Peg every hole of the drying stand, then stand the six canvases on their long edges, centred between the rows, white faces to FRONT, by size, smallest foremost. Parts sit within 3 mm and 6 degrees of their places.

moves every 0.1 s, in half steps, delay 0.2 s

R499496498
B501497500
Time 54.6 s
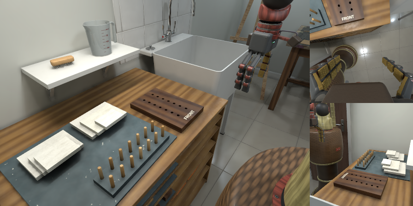C534 R583581401500600500574500568132e574434331

B502489500
B505479500
R504500501 B507468500
B509458500
B511449500
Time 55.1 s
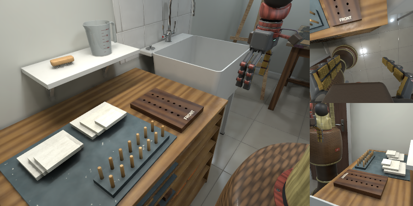C534 R587581407500600500574500568132e579435338

B513443500
B514438500
B515435500
B515434499
B514434499
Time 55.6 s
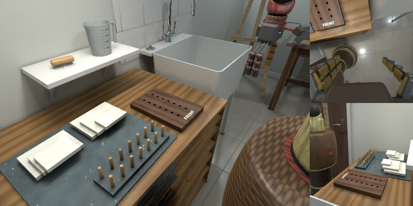C534 R605581434500600500574500568132e597435364

B514437500
B513442500
B511448500
B510456500
B508466500
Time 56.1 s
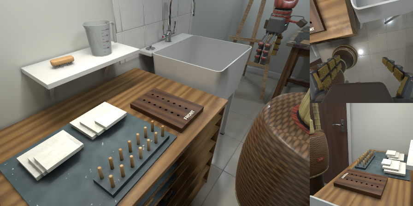C534 R625582461500600500574500568132e616434390

B505476500
B503487500
hold
hold
hold
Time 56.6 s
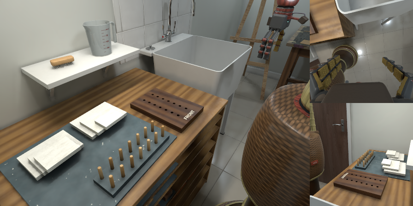C534 R631581470500600500574500568132e623434400

hold
hold
hold
hold
hold
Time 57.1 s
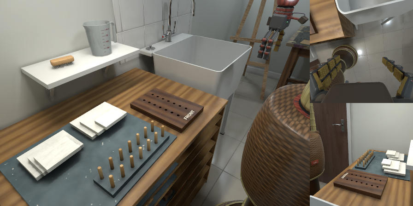C534 R631581470500600500574500567132e623434400

R482502488500500500460
R463508479500500500460
R441512466500500500460
R423514458502498499500
R408518448500496500500
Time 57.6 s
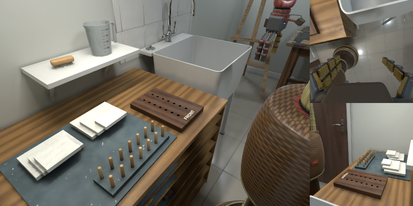C534 R624583466500600500574500567131e620434399

R400518444501494502460
R396516443501494502460
R396516443499494502460
R396516443499494504460
R396516443499494504460
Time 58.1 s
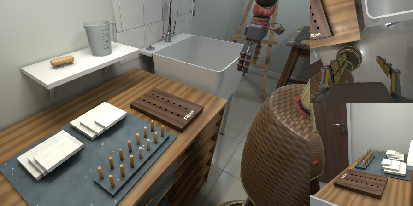C534 R598589452502600500571499571092e608433394

R396514443499494502460
R396514443499496502460
R394514443499496504466
R396514443499494504500
R396512443499494502500
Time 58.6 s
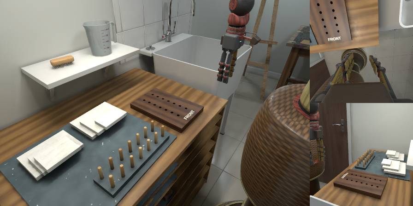C534 R570594437501600500568499574046e595434390

R396514443499494502500
R394514443499494504500
R396514445499494504500
R396516445499494502500
R396516445499494502500
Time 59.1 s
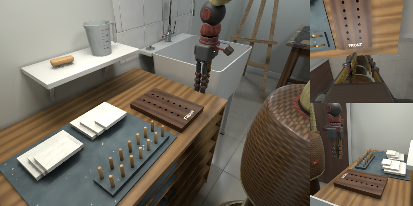C534 R542598422501600501563498577030e579438386

R397516447
R397518447497494505500
R399522446
R399524446499496502500
R409526452499496502500
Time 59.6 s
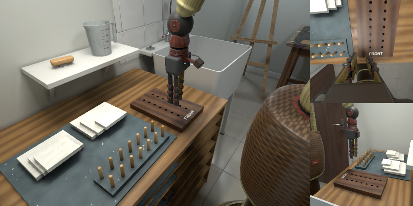C534 R514604407501600501560499580030e562445381

R421528459
R447528473
R469526483
R488516495
hold
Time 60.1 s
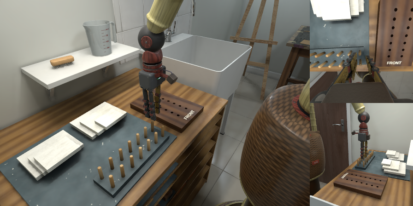C534 R496612397501600500558499581030e548454377

hold
hold
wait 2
R502494499
hold
hold
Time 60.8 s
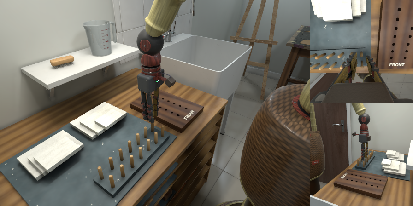C534 R495613397500600500558500581030e548455377

hold
R502516501
R504538501500498500494
R504550501
R504544501
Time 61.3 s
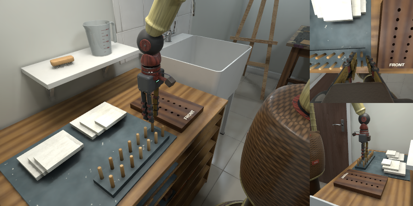C534 R495615397500600500558500581030e546457378

R504526499
hold
hold
R502494501501500502476
R502496501
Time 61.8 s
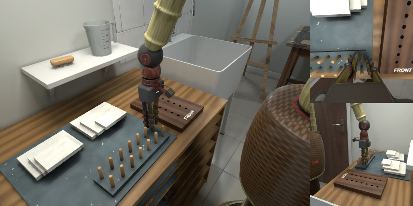C534 R495623397500600500558500582024e542462379

hold
hold
hold
hold
R502494499
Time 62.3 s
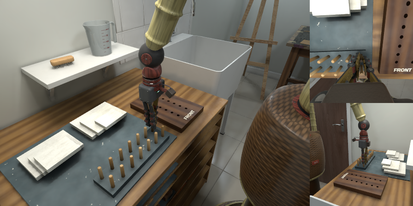C534 R496623397500600500558500582009e543462380

R502478499
R502460499
R502448506
R503448518
R503456549
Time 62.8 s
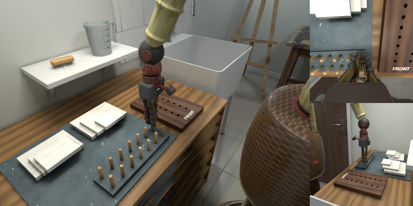C534 R495618397499600500558500582009e546457378

R502468578499502498500
R499482598
R501492605
R501496605502502499500
R501494605
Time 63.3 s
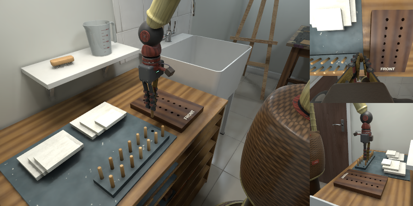C534 R495610415500600499558501581009e550456388

R503496605502504501500
R501496605
R501498605502502499500
R501498605502502499500
R501502599
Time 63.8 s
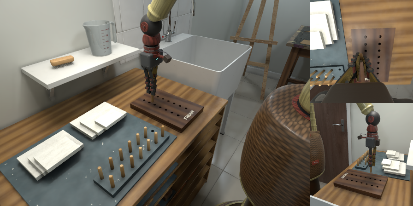C534 R494610444500600499560501580009e551463403

R501508589
R502518562
R502524532
R503516510
hold
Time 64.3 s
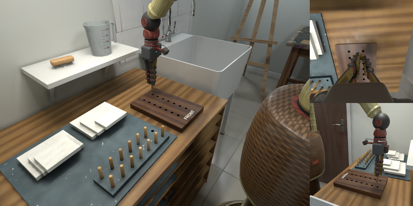C534 R494613466501600499561500579009e550472414

hold
hold
R502502501
R502508501
R504510499
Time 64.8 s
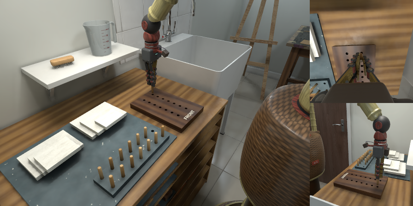C534 R494615466500600500561500579009e550473414

R504508499
R504508499
R504510499
hold
hold
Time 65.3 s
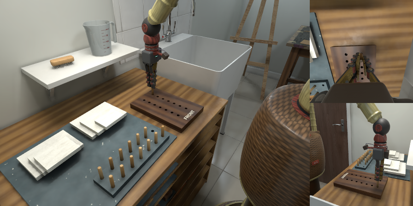C534 R494618467500600500561500579009e549475415

hold
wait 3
R503496497
hold
hold
R504506499
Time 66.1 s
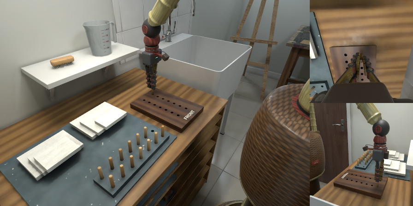C534 R494619467500600500561500579009e549475415

R504514499
R504518499
R503514497500500500510
R503506497
hold
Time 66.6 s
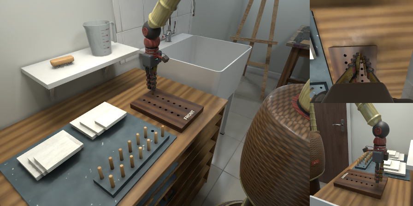C534 R494622467500600500561500579008e548477416

R504498499
hold
hold
R502492499500500500512
R502474499
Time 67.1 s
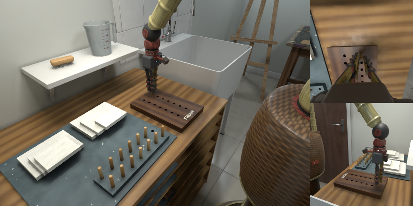C534 R494623466500600500561500579019e548478416

R503452497
R504440484
R509442463
R513460424
R516480390
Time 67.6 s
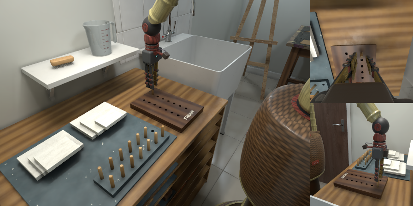C534 R495614464500600501561500579030e551469411

R520494373498498501500
R521496368
R523496368498498499500
R521496368498496499500
R521498368
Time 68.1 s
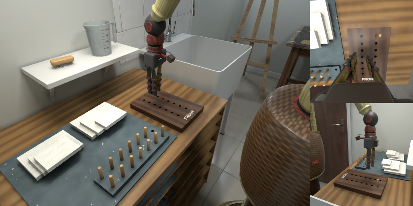C534 R499610433500600501560500580030e553457394

R521502368498498501500
R521506376498498501500
R518510390
R514516420
R509520450
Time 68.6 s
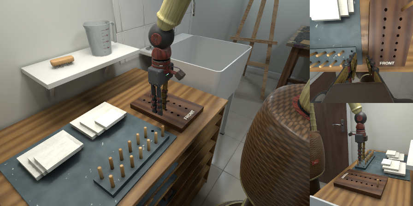C534 R505611399500600501558499581030e553451377

R505514478
R502504493
hold
hold
R502512499
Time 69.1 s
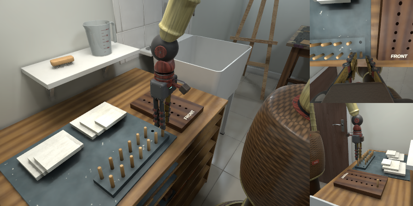C534 R506615390500600500558500581030e551453374

R502528499500500500494
R502538499
R500534500
R504520499
hold
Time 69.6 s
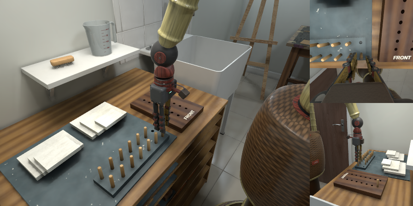C534 R506622390501600500558500581030e547458376

hold
R502496499500498500476
hold
hold
hold
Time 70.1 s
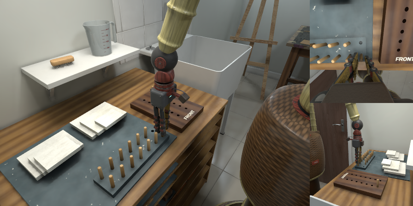C534 R506623390500600500557500582017e546459376

hold
hold
R504492501
R504478501
R502462501
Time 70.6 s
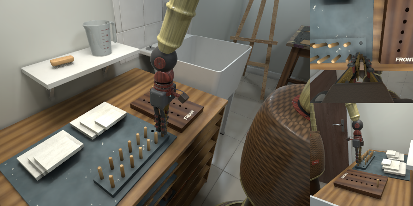C534 R506623390501600500557500582009e546458376

R499450504
R497448513
R488456542500502500500
R478466572
R470480591
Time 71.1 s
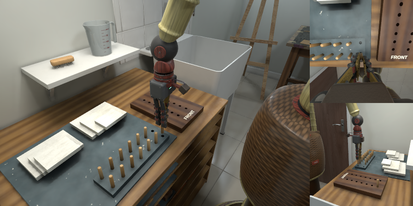C534 R505613392500600500558500582009e552451376

R470492597
R470496597502502501500
R470496597502504501500
R470494597
R470496597502502499500
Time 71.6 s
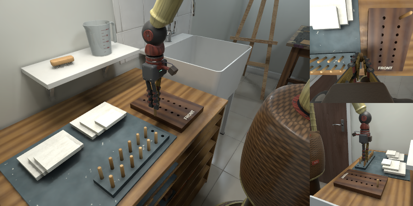C534 R496610417500600499559501581009e550456389

R468498599
R470500597502502501500
R473504592
R476512581502502501500
R485522554
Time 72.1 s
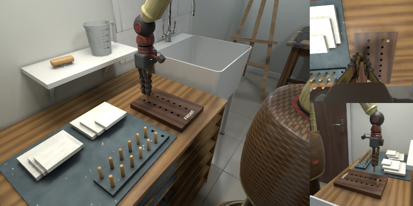C534 R487610443501600499561500580009e547466402

R492526525
R500516506
hold
hold
hold
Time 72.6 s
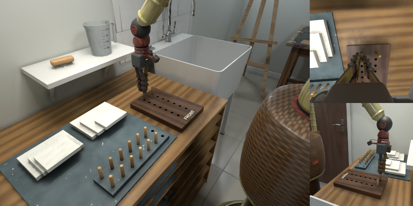C534 R484616453500600500561500579009e544473407

R502500501
R501502502
R502502501
R502504499
R504508499
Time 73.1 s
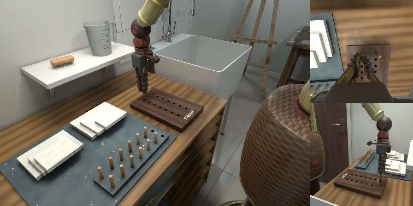C534 R484616453500600500561500579009e544474407

R504510499
R504506499
hold
R502498499
hold
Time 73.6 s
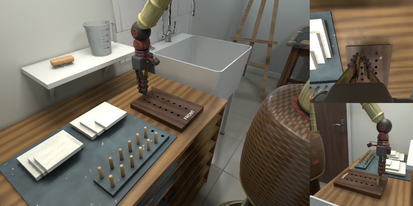C534 R484619453500600500561500579008e543475408

hold
hold
R504506499
R504516499
R502516499
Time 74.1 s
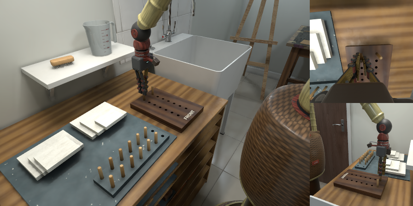C534 R484620453500600500561500579008e543475408

R502510499500500500510
R502502499
hold
hold
hold
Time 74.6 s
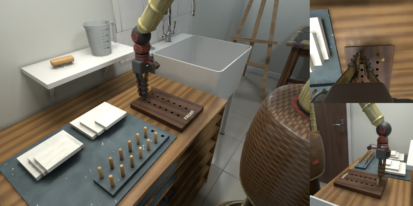C534 R484623453500600501561500579011e542478408

hold
R504494501498500501511
R504478501
R502458499500500500500
R502442491
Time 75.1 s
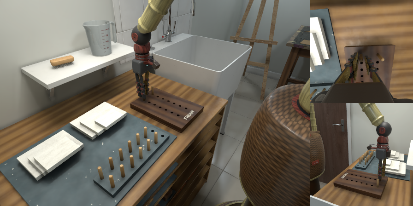C534 R484622453500600500561500579029e543477409

R504442476
R508458444
R507476411
R510490388500498500500
R510494381
